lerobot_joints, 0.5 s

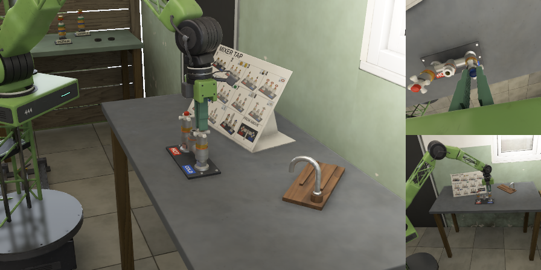R joints 14 43 86 -4 47 -57, 943 -233 117, 7 -7 -100, 71 -70 10, 14. Torso joints 563. Base. Camera 1435 -1300 616, -38 83 -40, 91 42 0
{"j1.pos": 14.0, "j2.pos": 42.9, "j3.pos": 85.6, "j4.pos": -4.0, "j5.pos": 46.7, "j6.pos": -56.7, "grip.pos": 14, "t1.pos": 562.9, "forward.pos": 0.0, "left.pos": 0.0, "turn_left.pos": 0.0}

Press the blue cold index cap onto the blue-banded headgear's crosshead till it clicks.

{"j1.pos": 14.6, "j2.pos": 44.0, "j3.pos": 83.1, "j4.pos": -0.8, "j5.pos": 51.5, "j6.pos": -59.4, "grip.pos": 7, "t1.pos": 562.9, "forward.pos": 0.1, "left.pos": -0.1, "turn_left.pos": 0.0}
